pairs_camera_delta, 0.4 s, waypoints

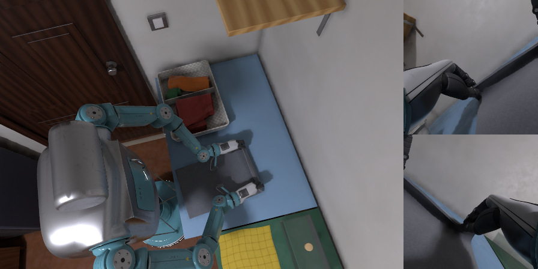R 277 244 1177, 69 -7 72, 61 -49 -63, 0, tips 12 38 125, 21 50 125, 4 50 126. L 211 63 1255, 73 2 69, -61 49 63, 0, tips 18 -39 125, 22 -53 126, 4 -47 124. Base. Camera 2044, -7 -37 -93

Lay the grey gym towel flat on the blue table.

R: position x=-22 y=+13 z=+14 rotation rx=+1.2 ry=+3.3 rz=-1.5 thumb thumb_x=+6 thumb_y=+31 thumb_z=-13 index index_x=-2 index_y=-18 index_z=-9 middle middle_x=+1 middle_y=-9 middle_z=-5 | L: position x=-22 y=+14 z=+14 rotation rx=+1.2 ry=+3.6 rz=-1.5 thumb thumb_x=+1 thumb_y=-30 thumb_z=-13 index index_x=-3 index_y=+22 index_z=-10 middle middle_x=+0 middle_y=+5 middle_z=-3 | base forward=-1 left=+0 turn_left=+0.0
